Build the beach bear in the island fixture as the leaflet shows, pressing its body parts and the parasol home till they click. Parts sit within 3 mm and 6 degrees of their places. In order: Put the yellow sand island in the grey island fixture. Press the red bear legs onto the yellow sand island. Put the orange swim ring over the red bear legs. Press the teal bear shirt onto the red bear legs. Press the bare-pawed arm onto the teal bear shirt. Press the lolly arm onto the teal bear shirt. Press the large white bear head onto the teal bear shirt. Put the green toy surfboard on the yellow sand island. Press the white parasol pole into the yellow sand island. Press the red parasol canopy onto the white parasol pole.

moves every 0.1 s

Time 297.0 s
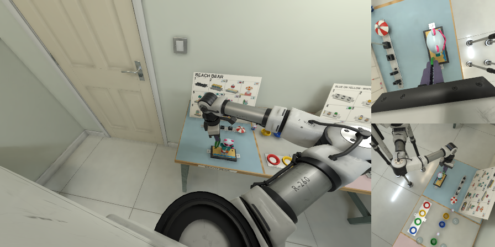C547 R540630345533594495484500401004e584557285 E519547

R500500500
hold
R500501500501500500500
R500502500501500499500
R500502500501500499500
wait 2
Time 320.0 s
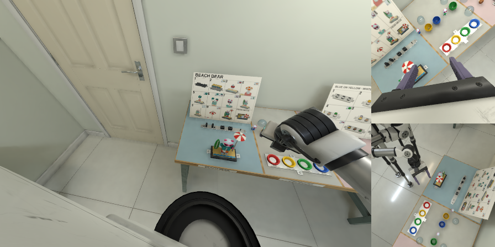C547 R583596319537581545577500437080e581554203 E519547

hold
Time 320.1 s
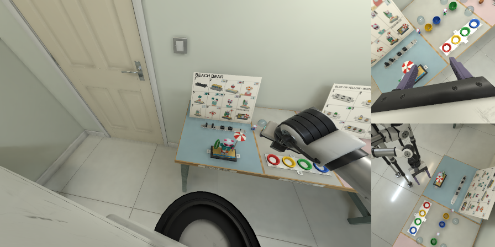C547 R583596319537581545577500437080e581554203 E519547

done
